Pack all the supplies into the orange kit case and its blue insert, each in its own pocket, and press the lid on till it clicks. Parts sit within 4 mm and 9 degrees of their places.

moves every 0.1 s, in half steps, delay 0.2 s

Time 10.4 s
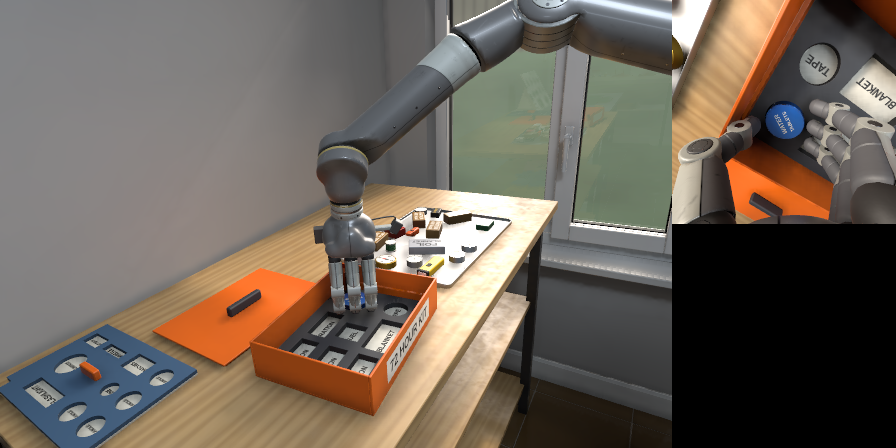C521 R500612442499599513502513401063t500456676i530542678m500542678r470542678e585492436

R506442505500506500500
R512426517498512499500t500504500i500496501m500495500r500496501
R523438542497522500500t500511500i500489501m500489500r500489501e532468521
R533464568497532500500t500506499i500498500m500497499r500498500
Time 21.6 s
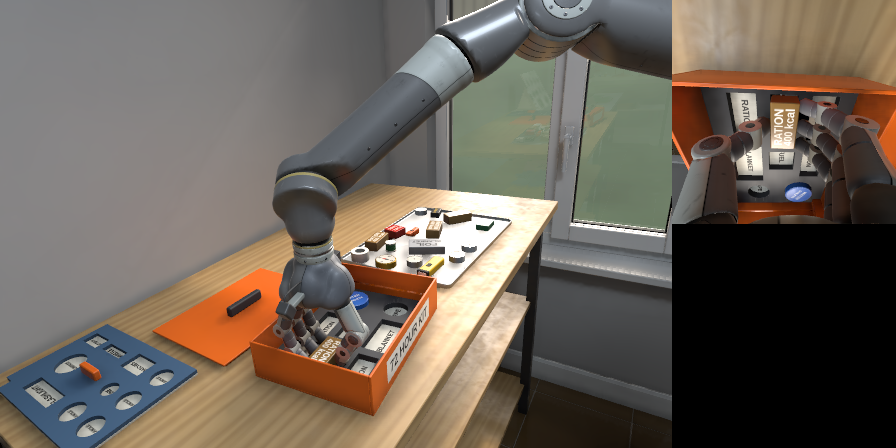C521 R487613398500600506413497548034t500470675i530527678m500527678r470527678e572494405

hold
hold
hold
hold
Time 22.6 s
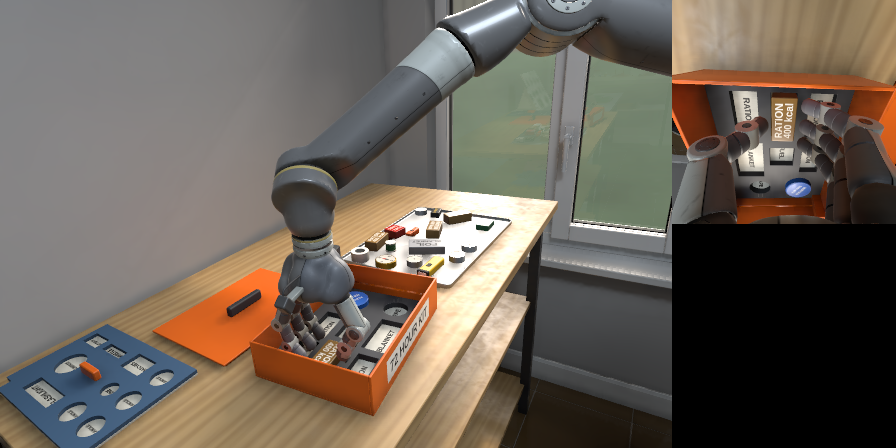C521 R488608399500600506413497550041t500466675i530531678m500531678r470531678e574490405

R539450570498522499500t500483500i500517500m500517500r500517500e534448543
R545468585498526499500t500483500i500517500m500517500r500517500
R547482592497528500500t500488500
R547492592498528499500
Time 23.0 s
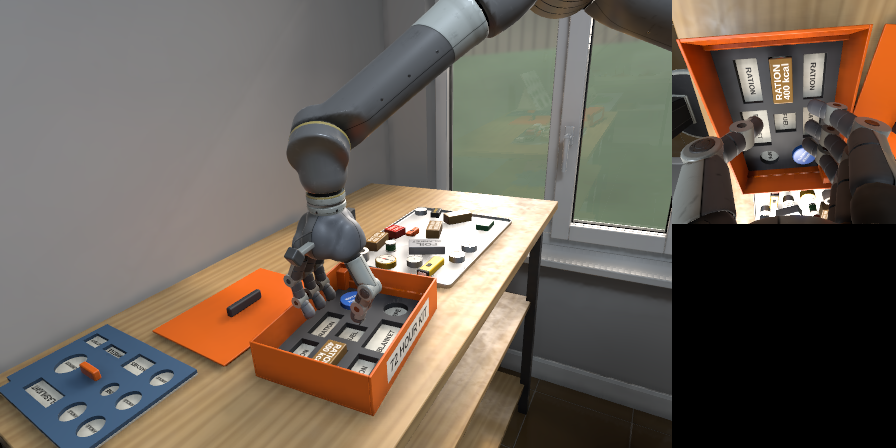C521 R496597413500600506422496563068t500454676i530545678m500545678r470545678e581478413

R547498592498526499500i500502500m500502500
R548502593498526499500
R549502596498528499500
R548502593498528499500
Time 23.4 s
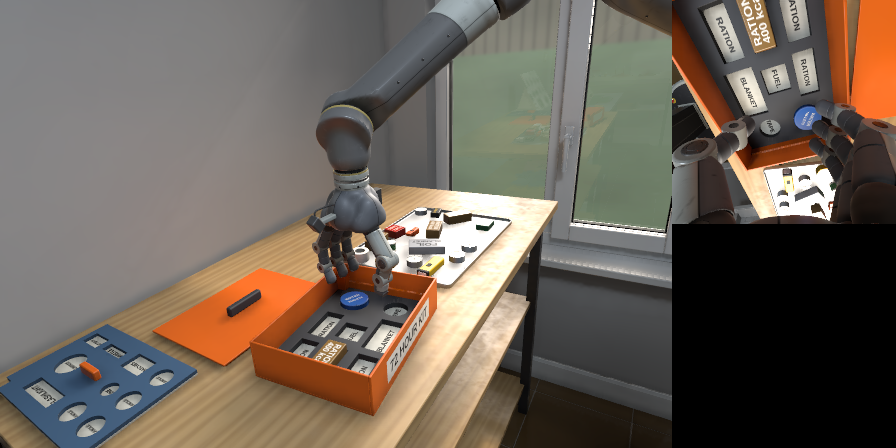C521 R507596433501600504437497578079t500448676i530550678m500550678r470550678e588473422

R548502593500528500500e532492544
R547500592499528502500
R548500593499528502500
R548502593500528500500
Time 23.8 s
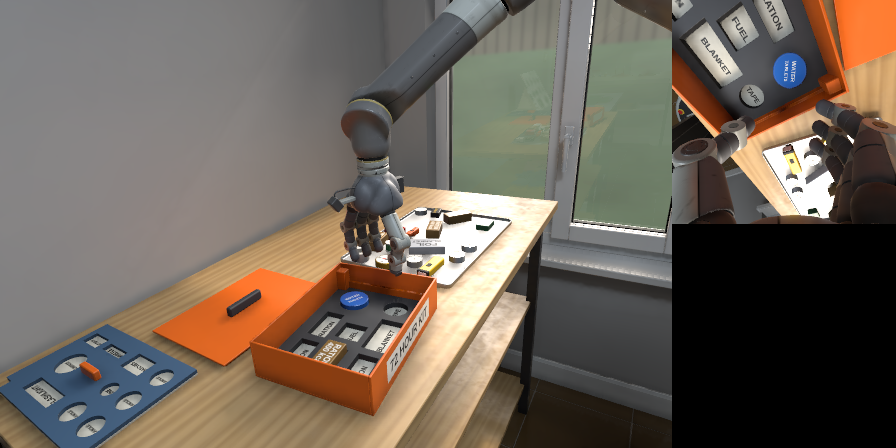C521 R518596454502600503456498590079t500448676i530550678m500550678r470550678e595471431

R547502592500526500500
R548502593500526500500
R548502593499528502500
R548502593499528502500
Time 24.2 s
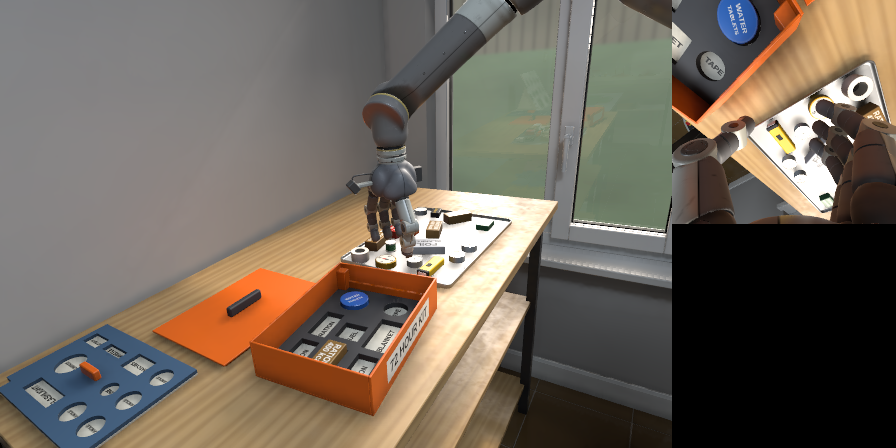C521 R529597475502600502475498597079t500448676i530550678m500550678r470550678e601471439

R547502592500528500500
R547502592500526500500
R547500592499526502500e526518541
R548502593499528502500e527522543
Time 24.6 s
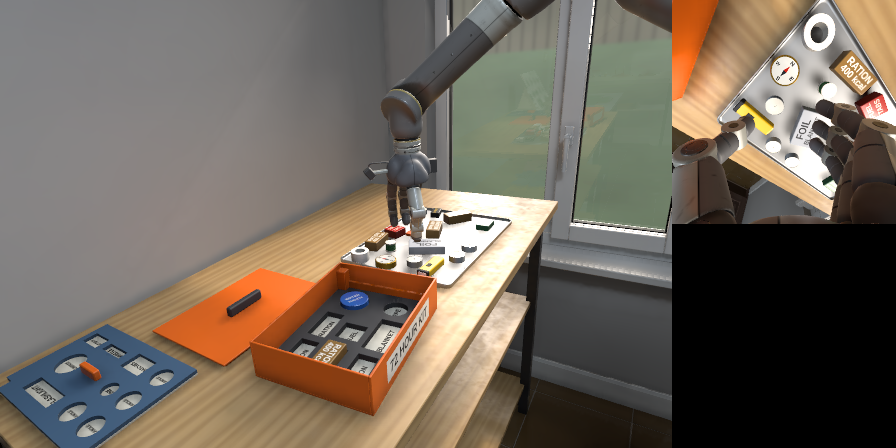C521 R540597495501600501497499600079t500448676i530550678m500550678r470550678e606474447

R550504594500528500500e523526539
R547508592500528500500
R546514589502526501500
R541524580502524501500
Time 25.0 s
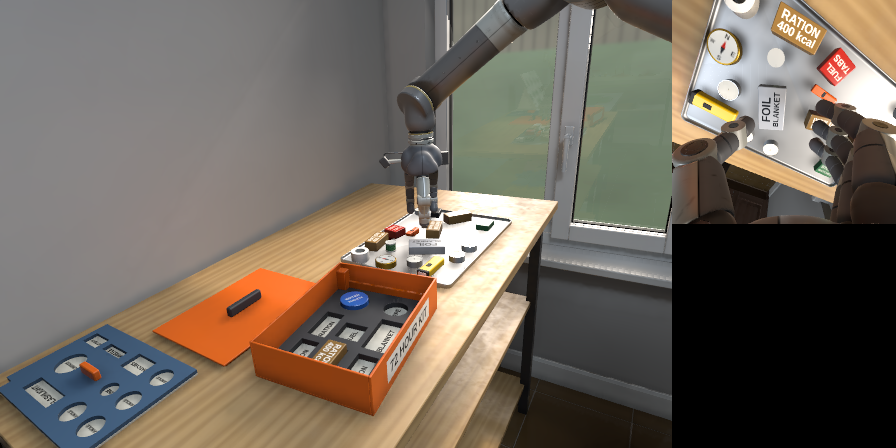C521 R551598516501600500519500598079t500448676i530550678m500550678r470550678e611480456

R534532566502520501500
R523534544502512501500
R512532523502506501500
R505522509
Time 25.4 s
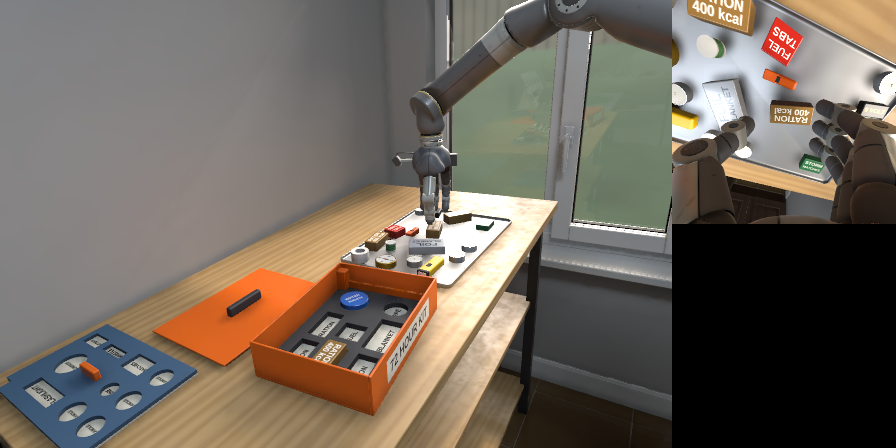C521 R559605531500600500533500594079t500448676i530550678m500550678r470550678e613489463

R500510503500502500500
hold
R500500500
hold
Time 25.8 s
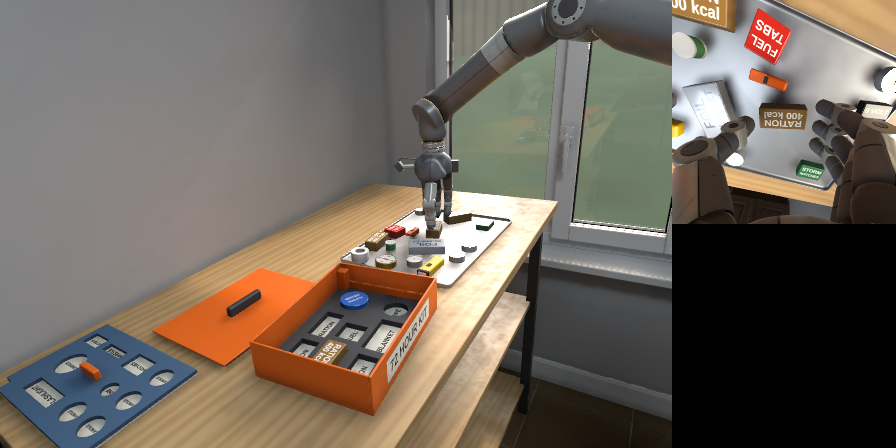C521 R559608532500600500535500594079t500448676i530550678m500550678r470550678e613491464

hold
R501510498500498500500
R501520498
R501524498
R500520500
R501512498
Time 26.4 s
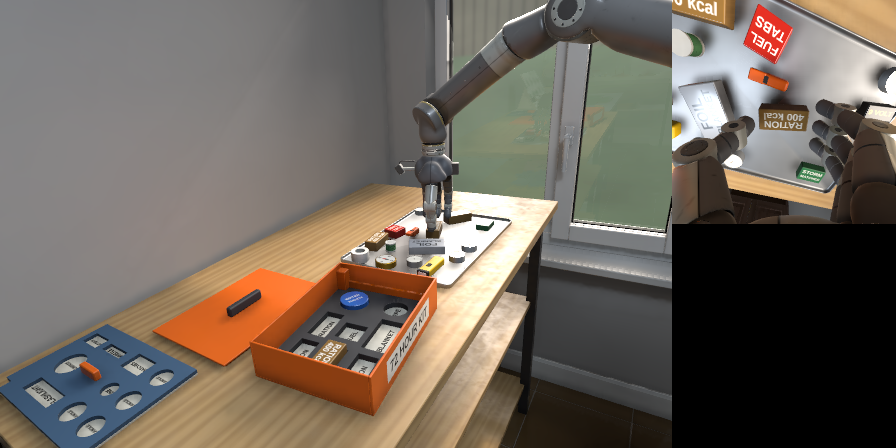C521 R559611532500600500534500594079t500448676i530550678m500550678r470550678e613493465

R500504500
hold
hold
R500502500t500504500i500496500m500496500r500496500
Ri500498500m500498500r500498500
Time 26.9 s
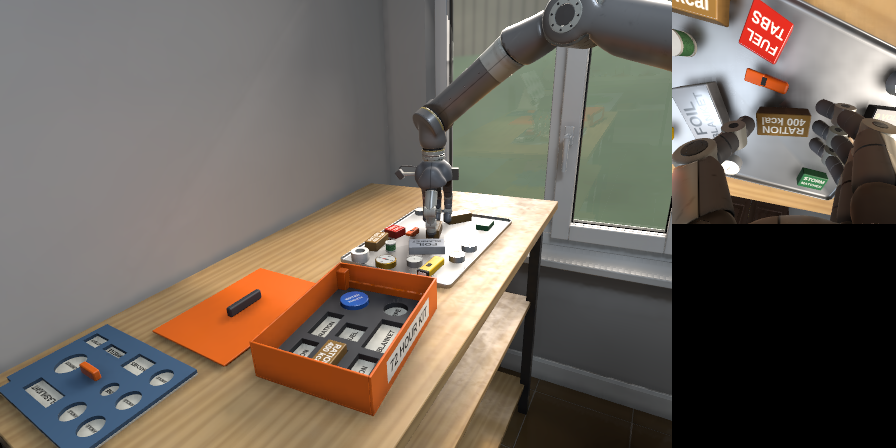C521 R559613532500600499534500594079t500448676i530550678m500550678r470550678e613494465

Rt500510500i500495500m500495500r500495500
R500500500t500502500i500499500m500499500r500499500
Rt500506500i500497500m500496500r500497500
R500498500t500508499i500495499m500493499r500495499
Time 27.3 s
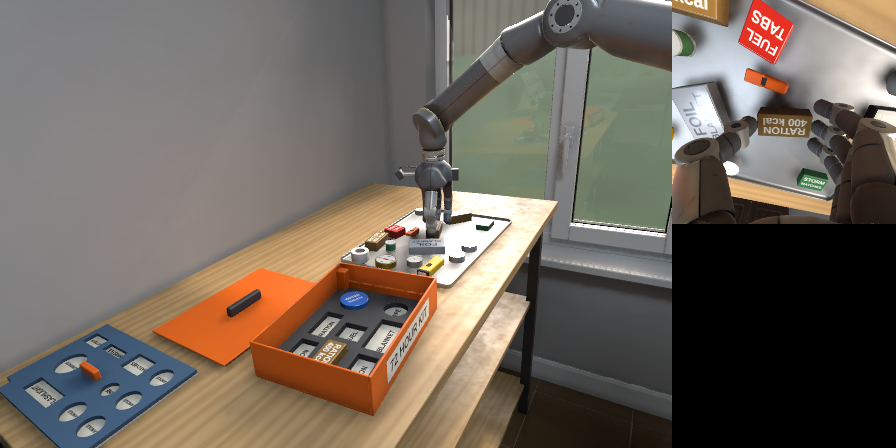C521 R559613532500600500534500594072t500452676i530546678m500548678r470546678e613494465

R498484496t500507499i500496499m500494499r500496499
R493468489i500496500m500493500r500496500
R478456467t500504499i500499500r500499500
R464454443497502500500t500502500m500494500
R451460424496502502500t500501500i500501500r500501500
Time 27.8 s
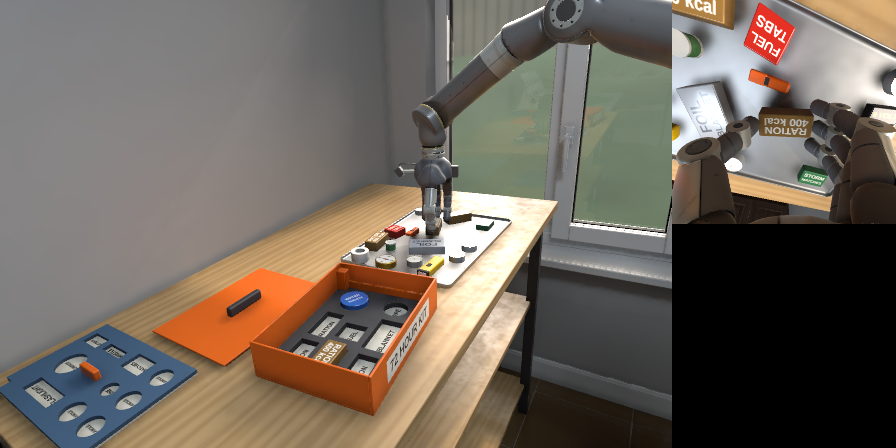C521 R558609530500600500534500594071t500455676i530542678m500549678r470542678e612489462

R446470418496504502500t500501500e485464467
R444478414494504501500t500501500i500502500m500495499r500502500
R442484412
R442488409496502502500t500501500
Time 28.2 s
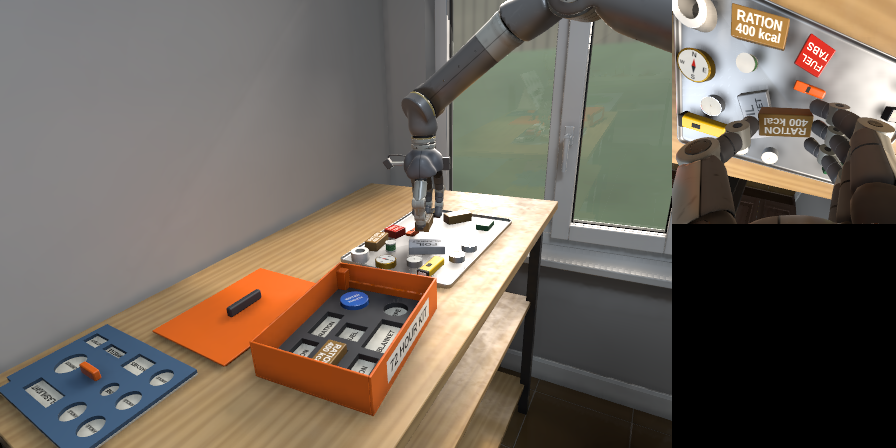C521 R547601513499600497536503593072t500453676i530542677m500548679r470542678e608481455

R442486409496504502500
R444488411494504501500
R442488412494502501500
R442488412494502501500
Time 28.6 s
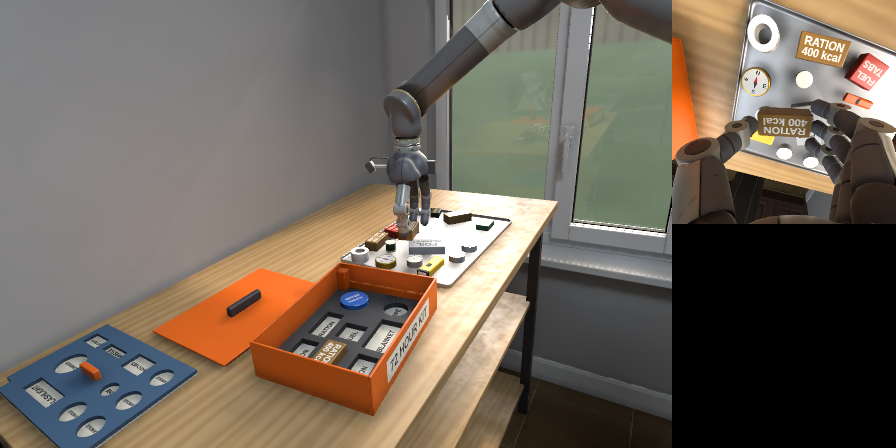C521 R534598493498600495538506592072t500452676i530543677m500547678r470543678e602477446

R442488412495504503500e480494471
R442488412e480496471
R442488412496502502500
R442488412496504502500
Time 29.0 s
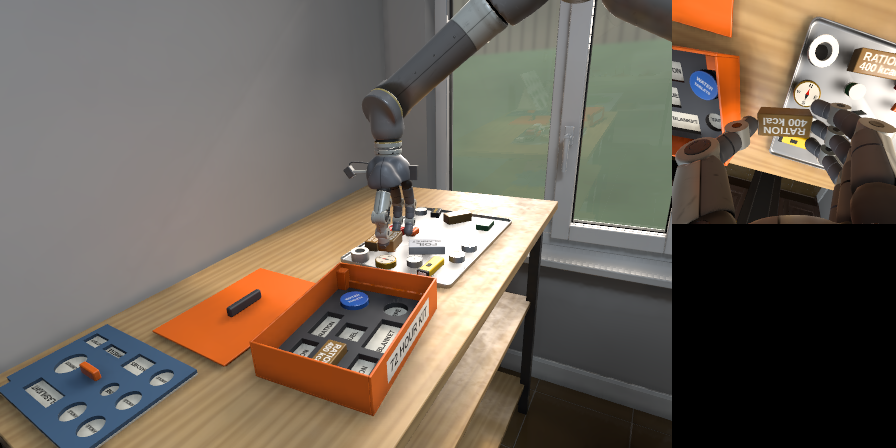C521 R520595473496600491540510591072t500452676i530543677m500547678r470543678e597475438

R444488411496504502500
R444486411495502503500
R442488412495502503500
R442488412496504502500
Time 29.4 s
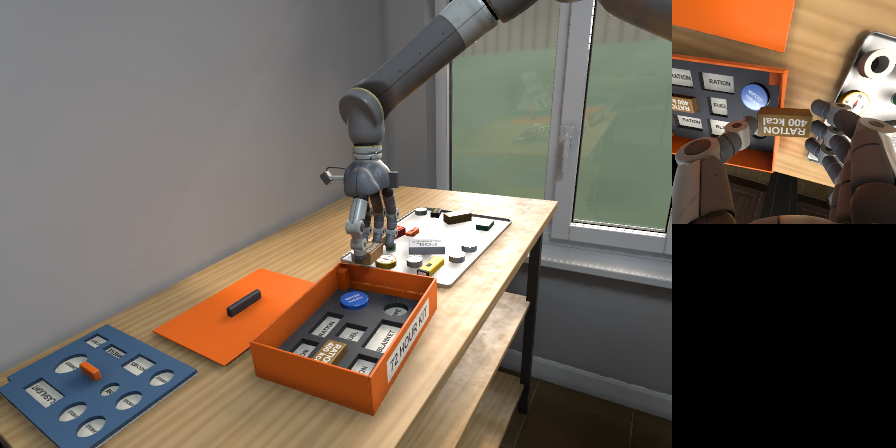C521 R507593453495599488542513590072t500452676i530543677m500547678r470543678e591476430

R442490409496504502500
R442488409496502502500
R442488412496502502500
R444492414496504505500e472522465
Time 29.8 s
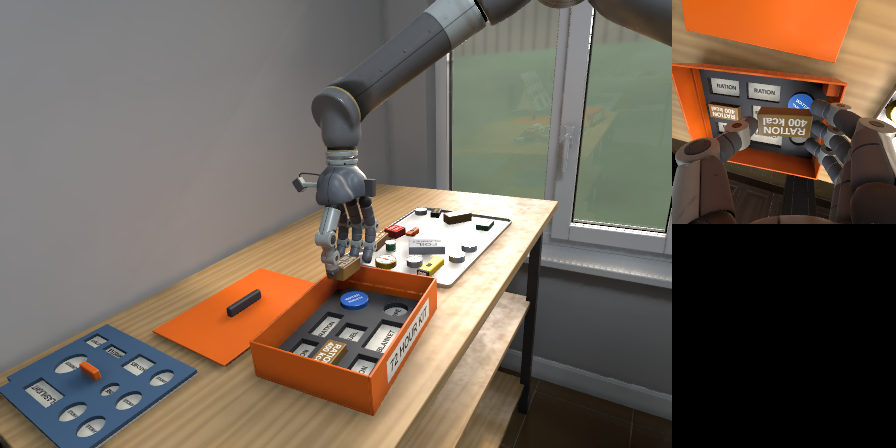C521 R494590433493599485545516588072t500452676i530543677m500547678r470543678e584479421

R445496415496504505500e474526469
R451502424496502502500
R459508436496502502500
R471516456
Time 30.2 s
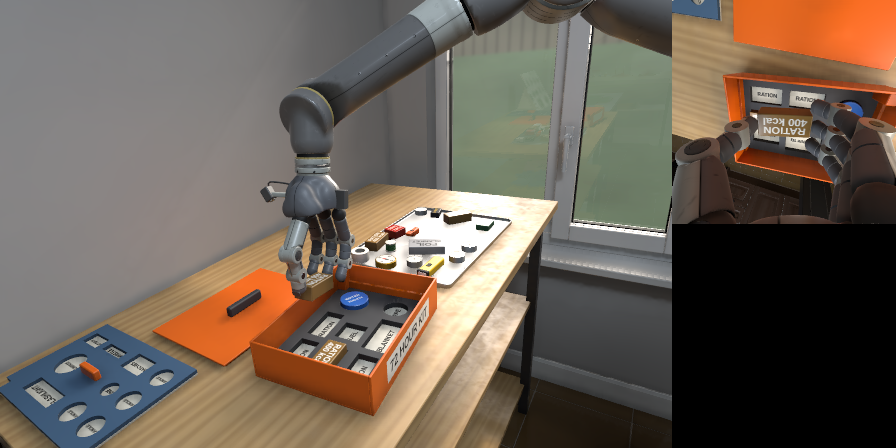C521 R481589414491598483546519586072t500452676i530543677m500547678r470543678e577486413

R485518477
R493512492
R498506499
hold
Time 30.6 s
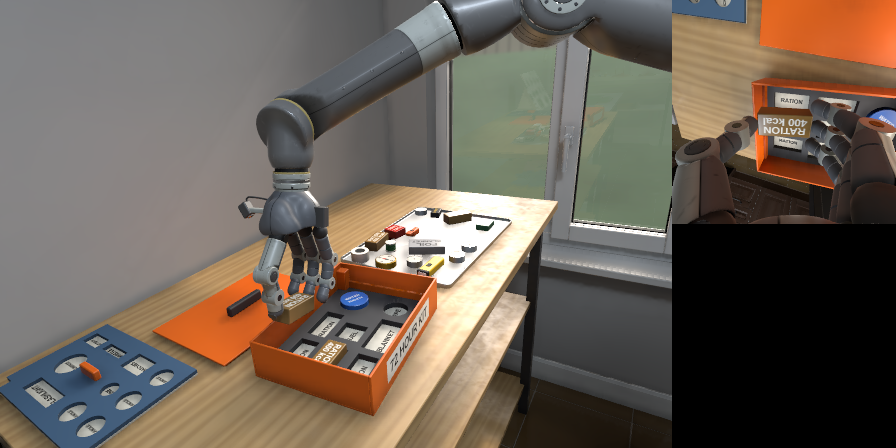C521 R475592406491598482547520586072t500452676i530543677m500547678r470543678e574491409

hold
hold
hold
hold
R500512500
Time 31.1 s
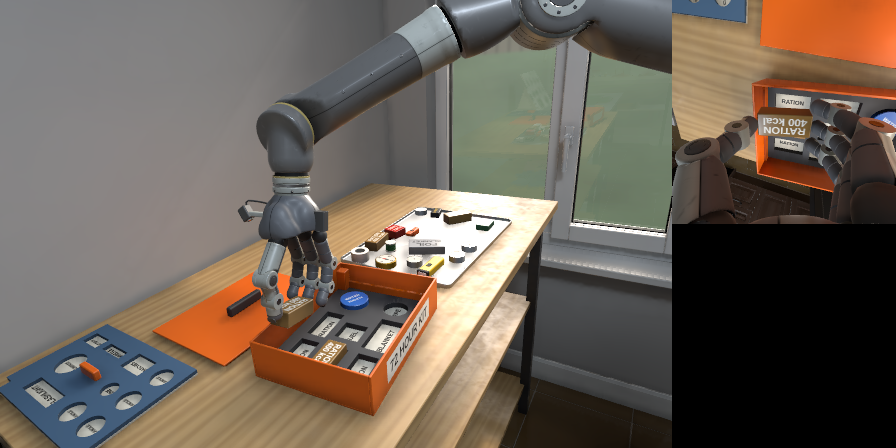C521 R475593406490598482547521586072t500452676i530543677m500547678r470543678e574491409

R502528501
R502546501
R500554500
R500550500
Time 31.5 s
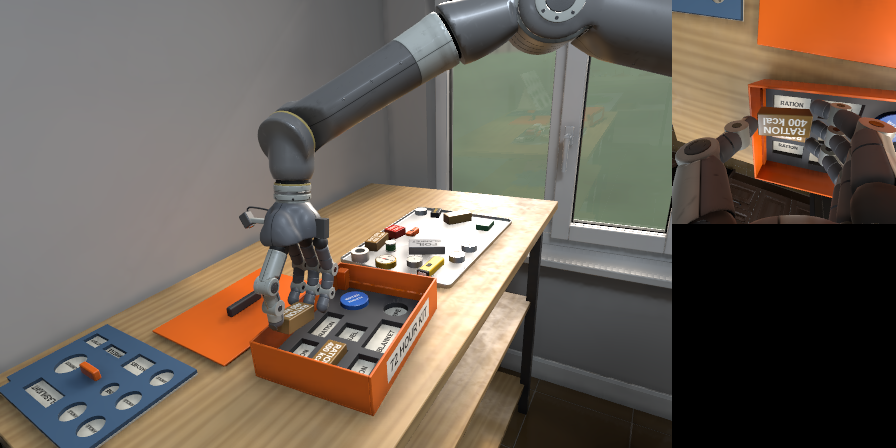C521 R475599406490598482547521586072t500452676i530543677m500547678r470543678e573494410

R500538500
R500524500
R502518501
R502514501
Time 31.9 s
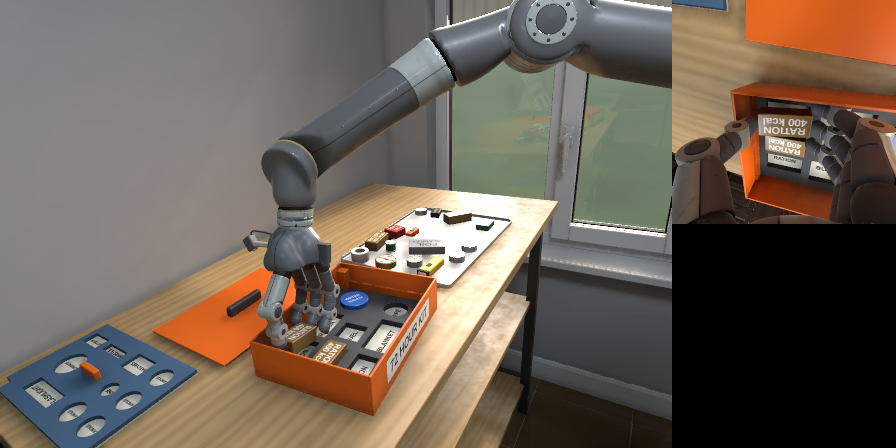C521 R475608406490598482547521586072t500452676i530543677m500547678r470543678e571500410

R500512500
R500506500
R500502500
hold
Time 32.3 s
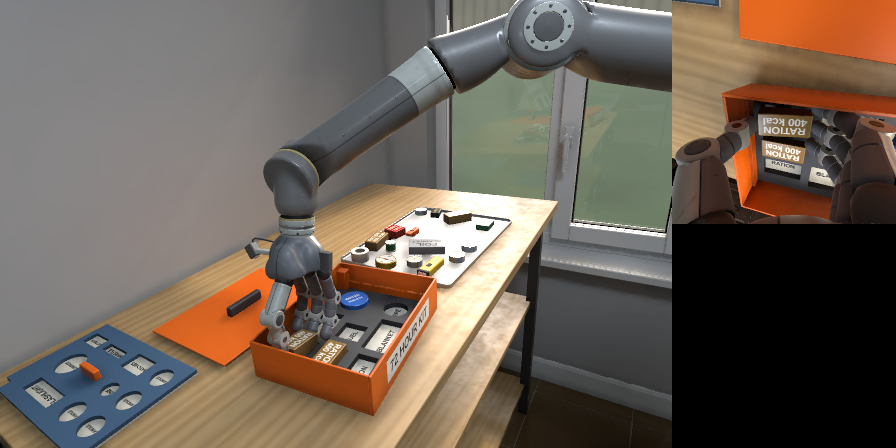C521 R475610406490598482547521586072t500452676i530543677m500547678r470543678e571501410

hold
Rt500501500m500498500
R500500500t500499500m500499500
Rt500498500i500502500m500502500r500502500
Rt500497500i500503500m500503500r500503500
Rt500496500i500505500m500505500r500505500
Rt500496500i500505500m500503500
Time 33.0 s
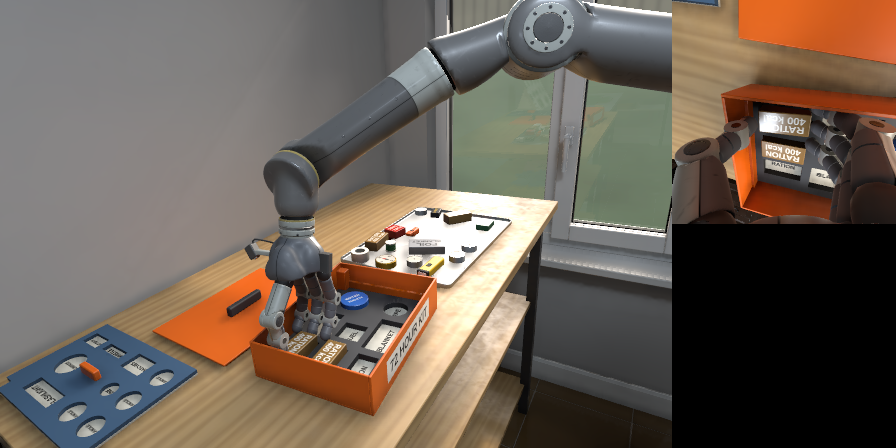C521 R475610406490598482547521586075t500450676i530544677m500549678r470545678e571501410

Ri500504500m500501500r500503500
Ri500503500
R502492501
R503478503t500498500
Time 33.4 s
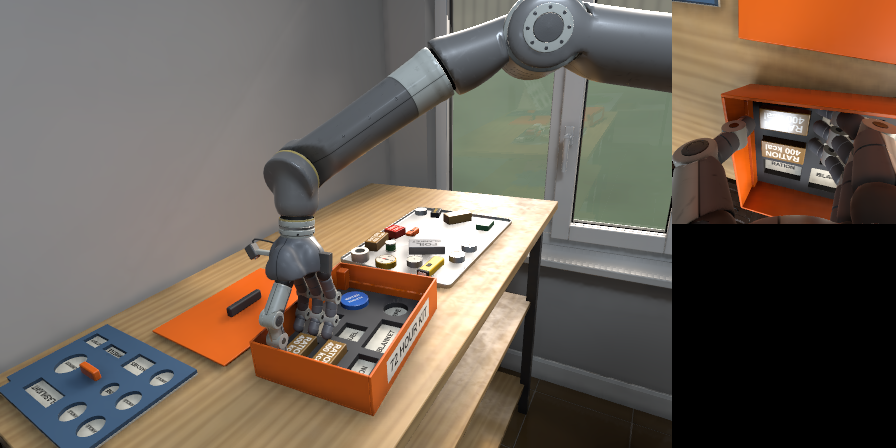C521 R475610406490598482547521586080t500448676i530549677m500551678r470548678e571501410

R505454509
R507428516t500499500i500501500r500502500
R519420531500502500500
R535432549501506498500
